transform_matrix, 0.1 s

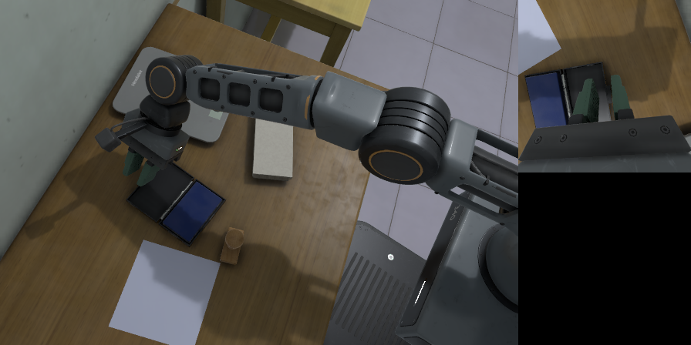R 694 214 52, 2 59 -81, 100 -3 1, 21. Camera 445 394 733, 10 -40 -91, -84 -53 14
matrix: 0.022 1.000 0.023 0.694 0.808 -0.031 0.588 0.214 0.588 0.005 -0.809 0.052; gripper: 0.021

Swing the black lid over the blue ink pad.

matrix: 0.021 0.999 0.025 0.694 0.808 -0.031 0.589 0.213 0.589 0.008 -0.808 0.053
